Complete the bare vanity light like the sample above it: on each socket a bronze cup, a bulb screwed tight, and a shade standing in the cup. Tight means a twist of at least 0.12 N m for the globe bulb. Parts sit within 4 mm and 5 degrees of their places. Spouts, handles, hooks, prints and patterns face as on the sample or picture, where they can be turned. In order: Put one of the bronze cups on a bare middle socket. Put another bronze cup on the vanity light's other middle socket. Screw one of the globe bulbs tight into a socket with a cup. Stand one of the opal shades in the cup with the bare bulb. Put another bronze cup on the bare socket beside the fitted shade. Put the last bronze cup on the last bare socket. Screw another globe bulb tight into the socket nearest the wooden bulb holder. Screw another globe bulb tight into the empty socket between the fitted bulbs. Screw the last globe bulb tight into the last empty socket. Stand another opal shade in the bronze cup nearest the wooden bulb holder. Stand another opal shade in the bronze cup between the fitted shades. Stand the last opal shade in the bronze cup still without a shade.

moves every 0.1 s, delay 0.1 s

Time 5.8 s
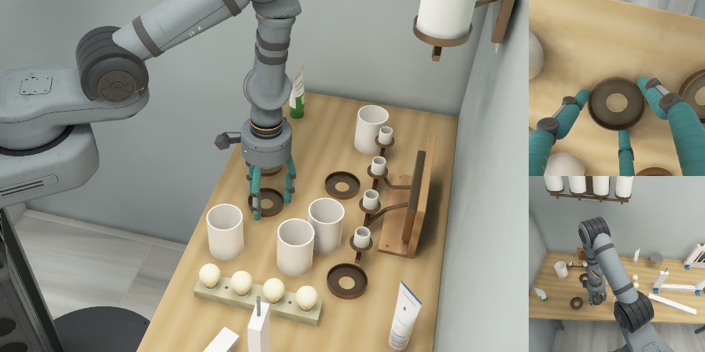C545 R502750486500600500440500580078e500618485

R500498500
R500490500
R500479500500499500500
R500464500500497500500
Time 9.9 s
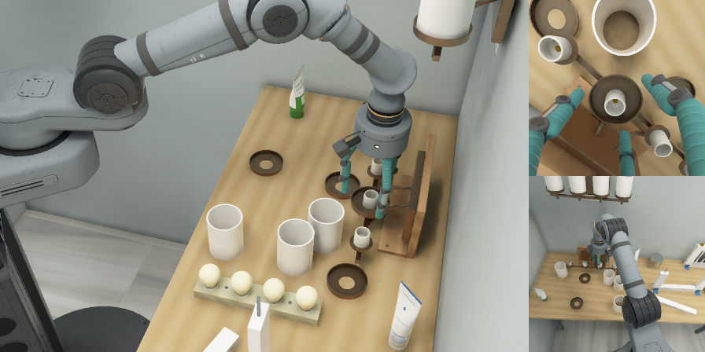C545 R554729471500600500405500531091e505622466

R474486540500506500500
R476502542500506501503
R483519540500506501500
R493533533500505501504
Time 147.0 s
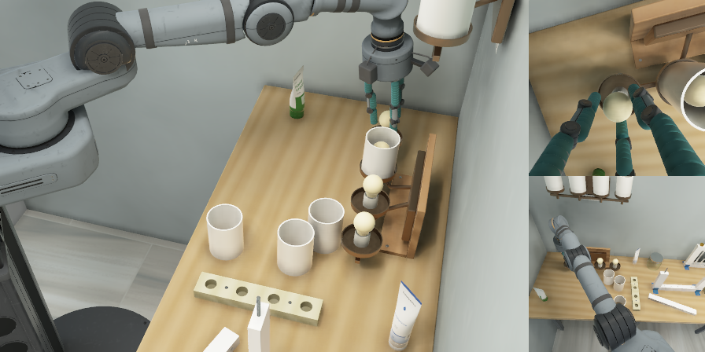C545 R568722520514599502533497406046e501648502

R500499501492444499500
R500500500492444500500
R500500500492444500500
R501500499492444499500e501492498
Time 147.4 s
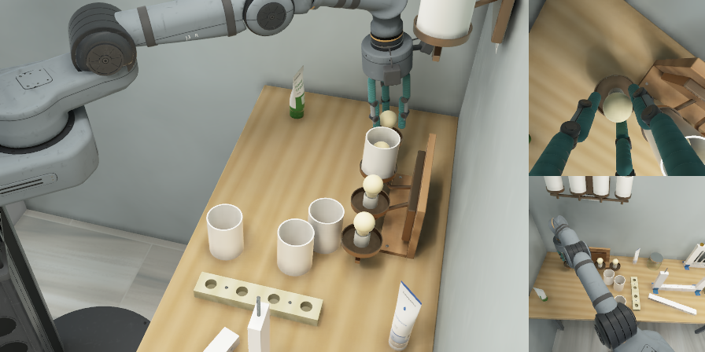C545 R568722520515599501591487461046e501643502

R500499500493444499500
R499500501492444500500
R500499500492444500500
R500501499492444500500
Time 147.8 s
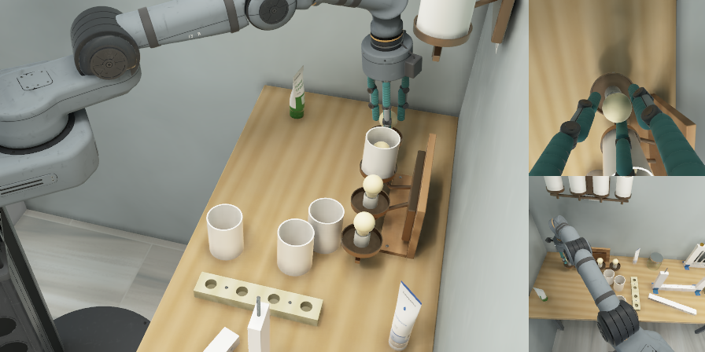C545 R568722520515599501589486543046e502640501

R500500500493444499500
R500499501493444499500
R500499500492445500500
R500500499492445500500
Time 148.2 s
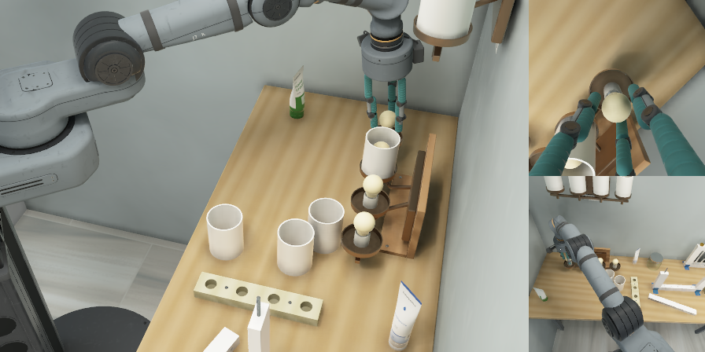C545 R568722520515599502528494596046e503637499

R500501499492444500500
R500500500492444499500
R500500500492444499500
R500500500492444500500
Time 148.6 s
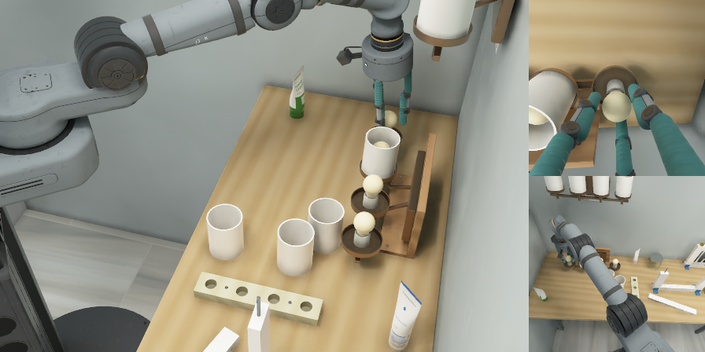C545 R568722519515599501440508579046e504637497

R500500500492445500500
R500501501492444500500
R500500499492444500500
R500500500492444500500
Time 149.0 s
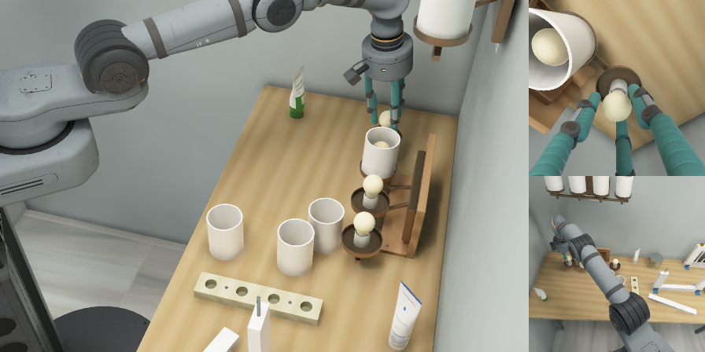C545 R569722519515599501403514519046e504638496

R500500500492444499500
R499500500492444499500
R500500500492444500500
R500500500493448500500
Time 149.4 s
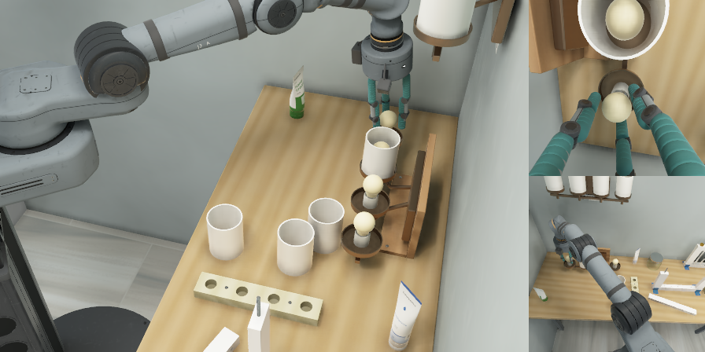C545 R568722519515599502422513439046e504638495

R500501500495467500500
hold
hold
R500500500500500500488
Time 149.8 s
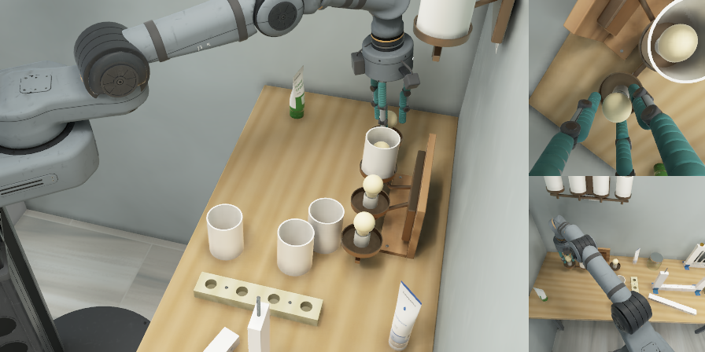C545 R568722519514599501461507408046e504640495

hold
hold
hold
hold
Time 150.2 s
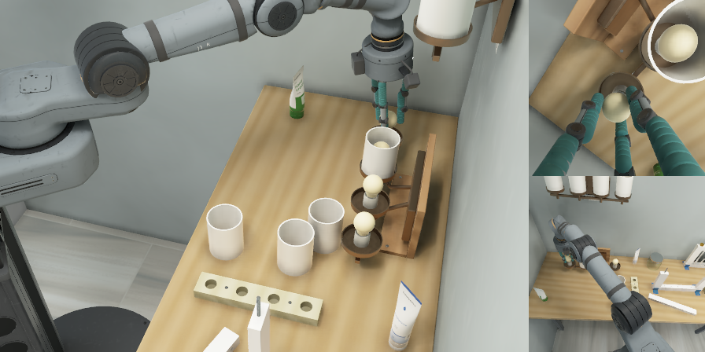C545 R568722519514599501461507408038e504640495

hold
R500500500501504500500
R500500500504523500500
R500500500506544500500
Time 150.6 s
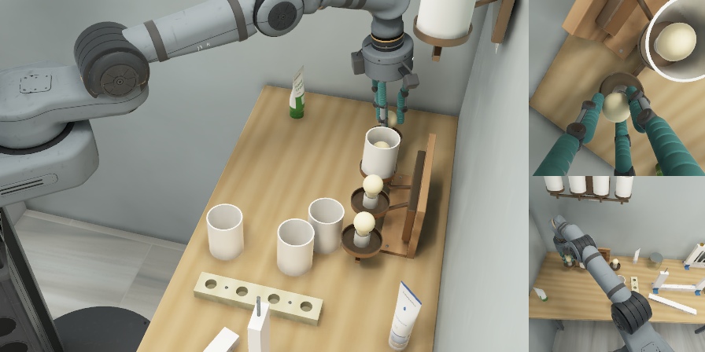C545 R568722519514599501455508411037e504639495

R500500500508554500500
R500500500510556501500
R500500500510556501500
R500500500510556501500
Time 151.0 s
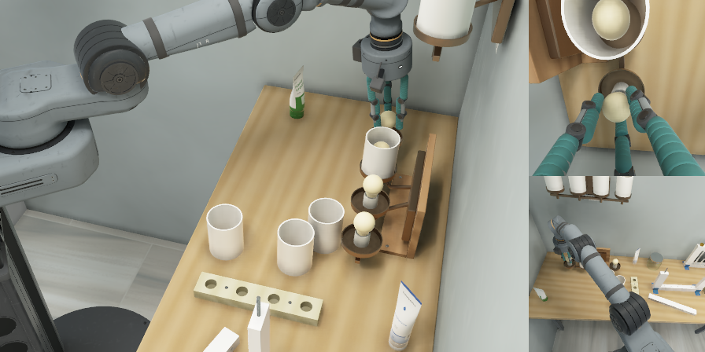C545 R568722519515599500406514470038e504638497

R500500500510556500500
R500500500510556500500
R500500500510556501500
R500500500510556501500
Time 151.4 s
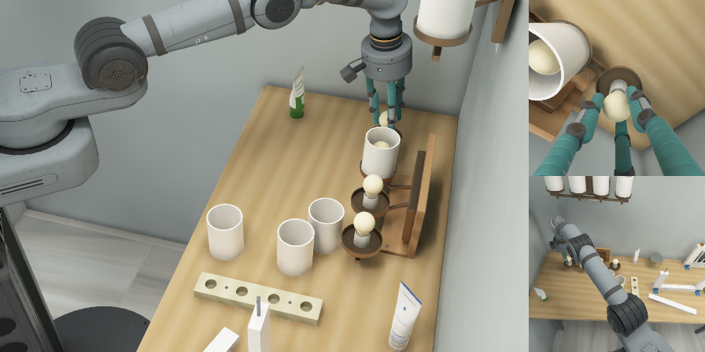C545 R568722519515599500415513551038e503637498

R500500500510556501500
R500500500510556501500
R500499500510556501500
R500499500509556501500e500501499
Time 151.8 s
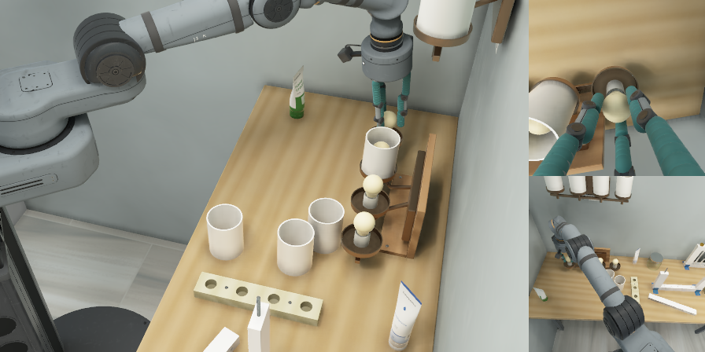C545 R568722519515599501480502598038e503638499

R500499500509556501500
R500500500510556500500
R500500500510556500500
R500500500509556500500
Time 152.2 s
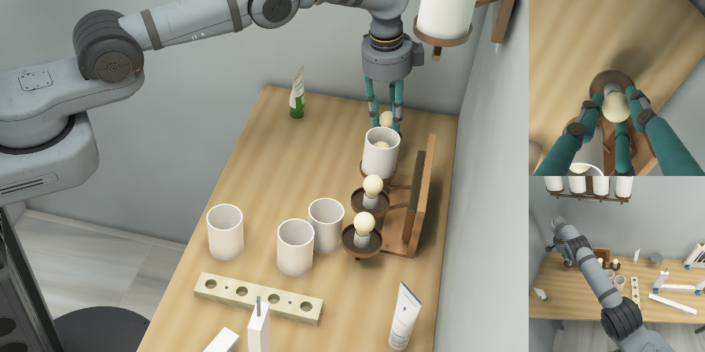C545 R568722519515599501559490581038e503638500

R500500500509556501500
R500500500509556501500
R500499500509556500500
R500499500509556500500
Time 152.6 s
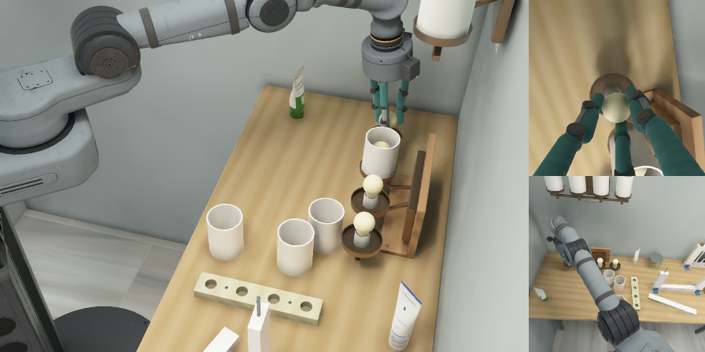C545 R568722519515599500598485510038e502641501

R500499500510556500500
R500499500510556501500
R500499500510556501500
R500499500509556501500
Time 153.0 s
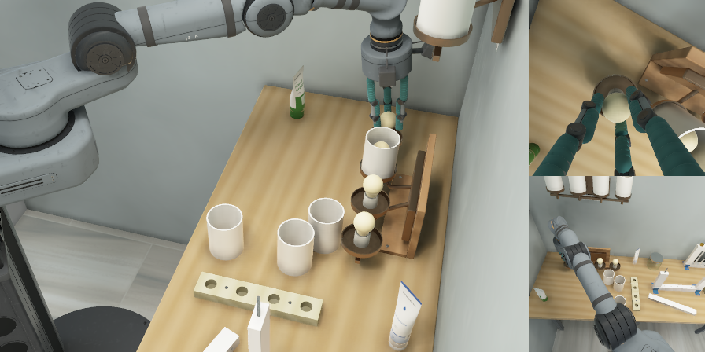C545 R568722519515599500573489433038e501644502

R500500500509556501500
R500500500509552500500
R500500500507533500500
hold
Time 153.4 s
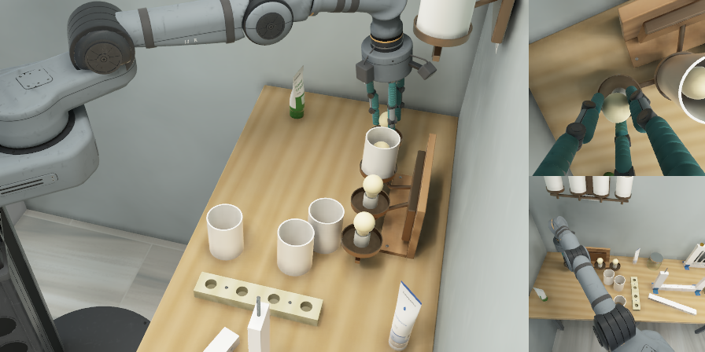C545 R568723519515599501506500400038e501648503

R500499500501502501500
hold
hold
R500499500501500500509
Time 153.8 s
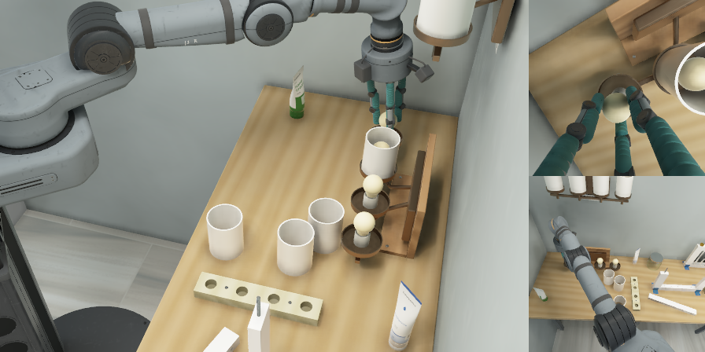C545 R568723519515599501501501400037e501649503

hold
hold
hold
hold
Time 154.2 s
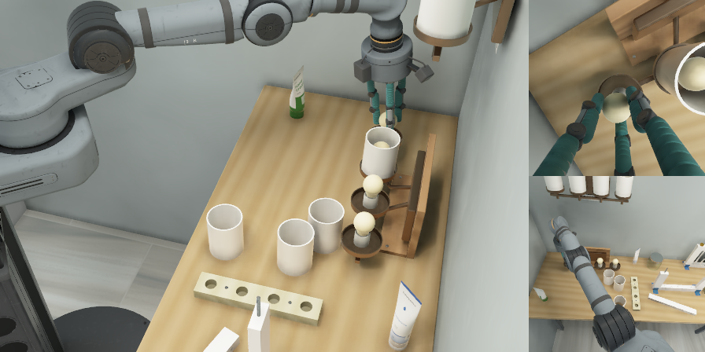C545 R568723519515599501501501400037e500649503

hold
hold
hold
R499501501500496501500
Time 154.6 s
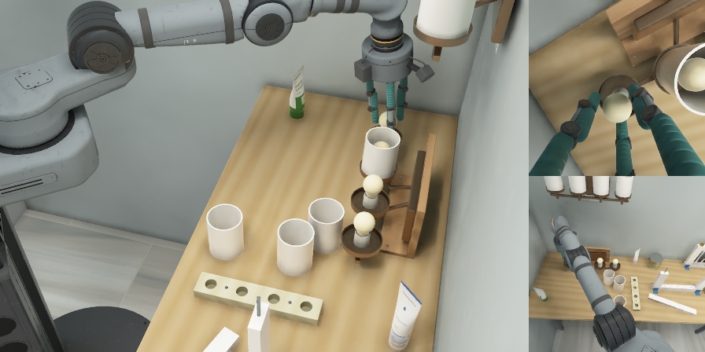C545 R569722519515599502501501400046e501649503

R499501500497480500500e501499500
R500500500494463500500
R500500500493454500500
R501499500494452499500
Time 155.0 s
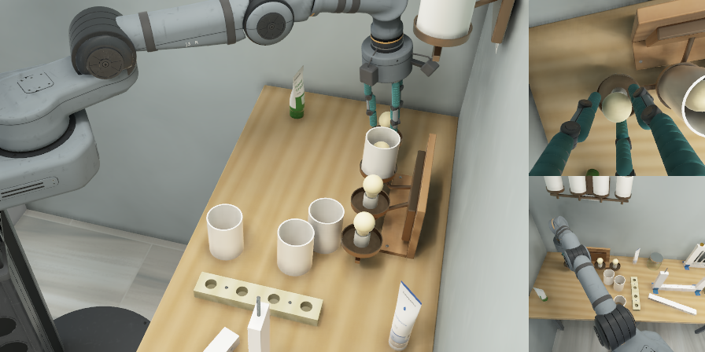C545 R568722520514599501537496407046e501648502

R500500499494452499500
R499499500493452499500
R500500501493452500500
R500501500494456500500
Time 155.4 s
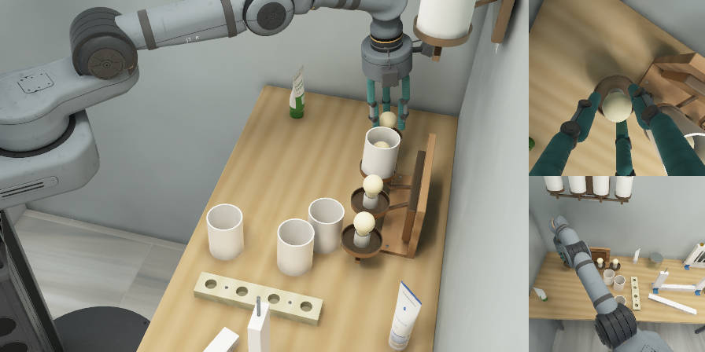C545 R568722520515599501588487455046e501643502

R501500499496472500500
R500499500
hold
R500500500500500500488
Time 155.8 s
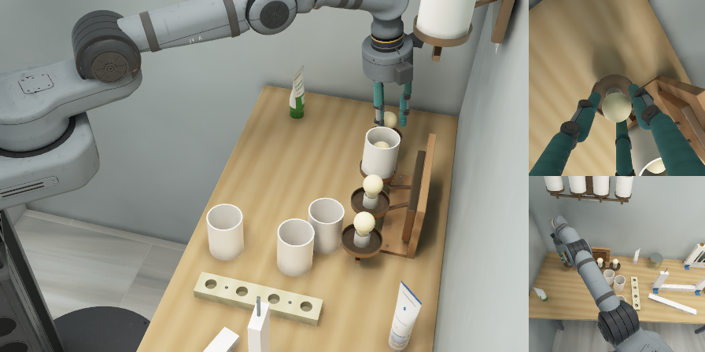C545 R568722519514599501598486487047e502642501

hold
hold
hold
hold
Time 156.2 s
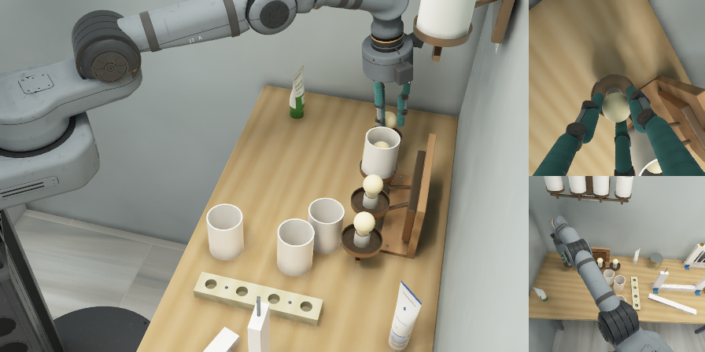C545 R568722519514599501598486488037e502642501

hold
R500500500501504500500e498501502
R500500500503520500500e498504503
R500500500506537500500
R500500500508546500500
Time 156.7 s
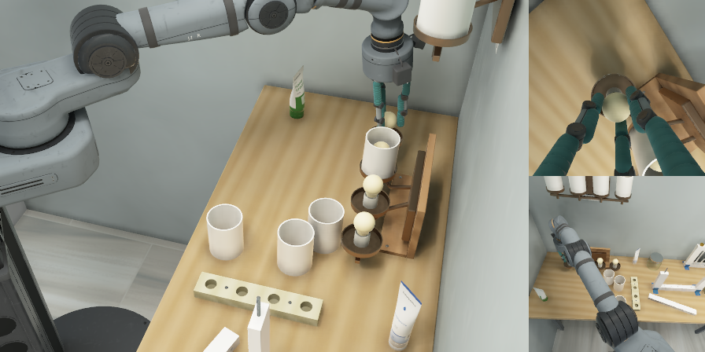C545 R568722519515599501596486476037e502643502

R500500500508548500500
R500500500508548501500
R500501500508548501500
R500501500508549501500
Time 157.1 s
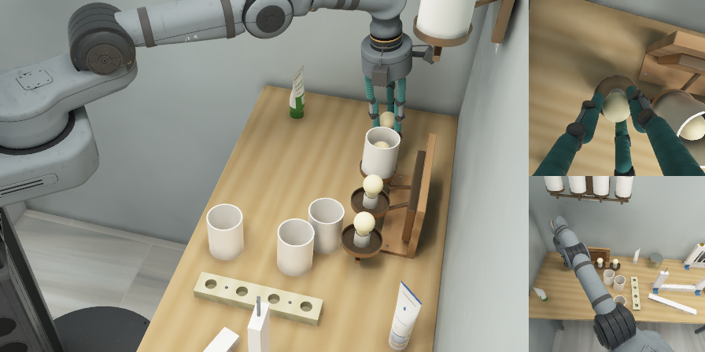C545 R568722519515599500558491419038e501646503

R500501500508547500500
R500501500505530500506e500509501
R500501500502513500500
hold
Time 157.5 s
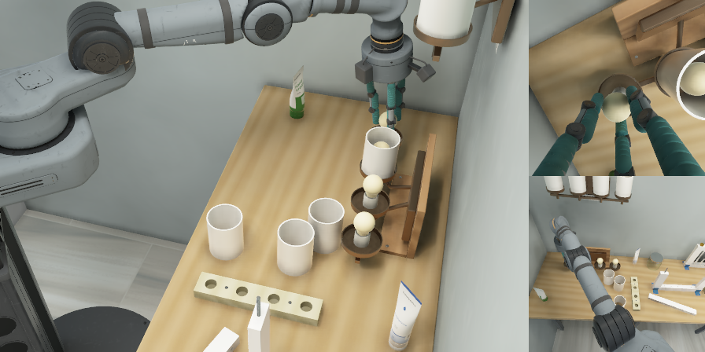C545 R568722519515599502505502400038e500649502

hold
hold
hold
R500501500500502500513
hold
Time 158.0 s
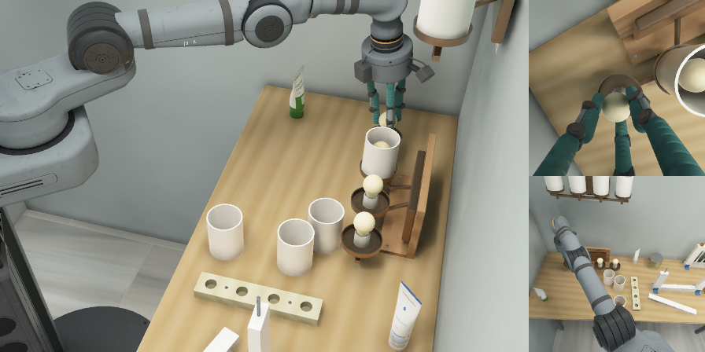C545 R568722519515599502503502400037e501650502

hold
R500499500
hold
hold
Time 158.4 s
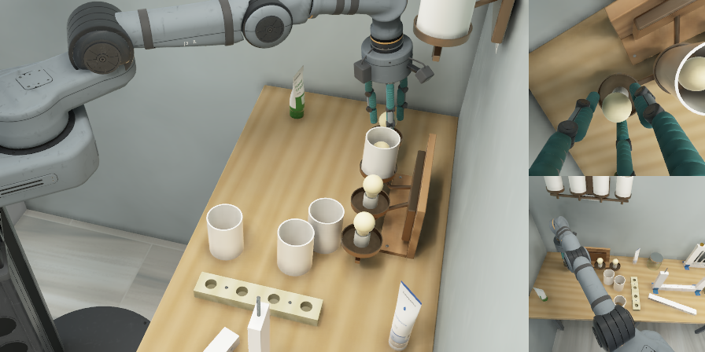C545 R568723519515599502501502400051e500650503

R500495500
R500486500
R497474498499498500500
R493463496499495501500
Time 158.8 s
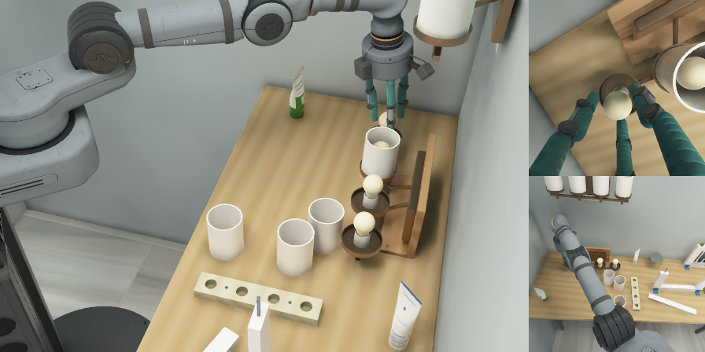C545 R568720519515599502501502400051e500648503

R486464491499491501500
R477478484498488501500
R470490480498486502505e472476499
R464496476497482502500e469475496
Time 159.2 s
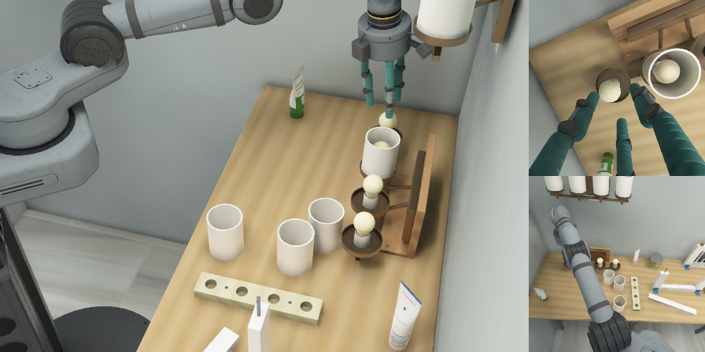C545 R563707515514599502513500401051e495637503

R460501471496478502509e465479494
R457506469496475502500e465483491
R456508469496473503507
R456511469496473503500
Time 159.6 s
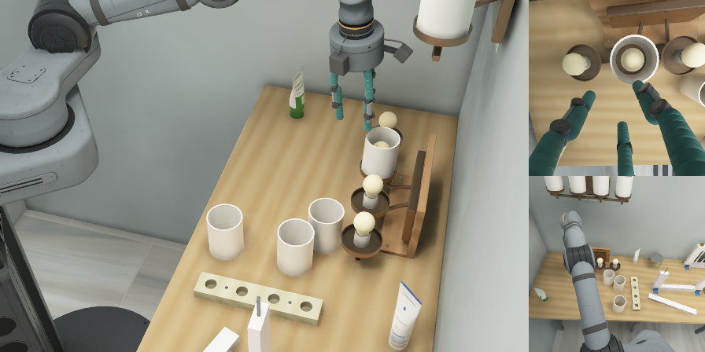C545 R547707504512599502543496410061e479627500

R458511470497472503506
R457511470497472503500
R457512470497472503507
R458512470497471503500
